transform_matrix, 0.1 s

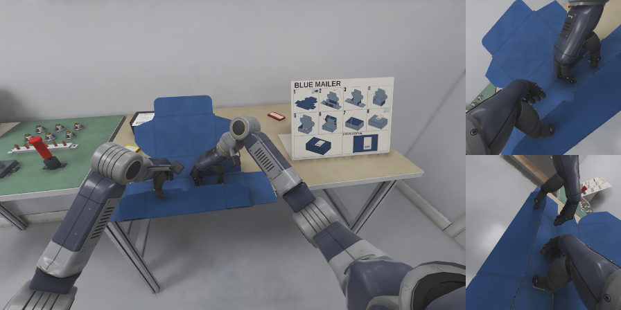R 577 -62 877, 1 0 -100, 28 96 0, 49, tips 15 15 124, 21 80 126, 4 79 125, -13 80 121, -27 82 109. L 563 73 912, 5 -1 -100, -96 27 -5, 61, tips 14 -8 124, 21 -84 125, 4 -84 125, -13 -84 122, -27 -87 110. Base. Camera 114 -22 1361, 76 -20 -62, -26 -97 0
right matrix: -0.960 0.280 0.009 0.577 0.280 0.960 0.001 -0.062 -0.008 0.004 -1.000 0.877; gripper: 0.049; thumb: 0.015 0.015 0.124; index: 0.021 0.080 0.126; middle: 0.004 0.079 0.125; ring: -0.013 0.080 0.121; little: -0.027 0.082 0.109
left matrix: -0.273 -0.961 0.051 0.563 -0.962 0.273 -0.008 0.073 -0.006 -0.052 -0.999 0.912; gripper: 0.061; thumb: 0.014 -0.008 0.124; index: 0.021 -0.084 0.125; middle: 0.004 -0.084 0.125; ring: -0.013 -0.084 0.122; little: -0.027 -0.087 0.110
base: 0.000 0.000 0.000

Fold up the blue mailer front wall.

right matrix: -0.962 0.274 -0.002 0.577 0.274 0.962 -0.013 -0.062 -0.001 -0.013 -1.000 0.869; gripper: 0.050; thumb: 0.013 0.015 0.124; index: 0.023 0.080 0.126; middle: 0.004 0.080 0.125
left matrix: -0.331 -0.940 0.080 0.528 -0.944 0.329 -0.029 0.077 0.001 -0.086 -0.996 0.923; gripper: 0.050; thumb: 0.015 -0.019 0.124; index: 0.021 -0.084 0.126; ring: -0.013 -0.085 0.122; little: -0.028 -0.086 0.109
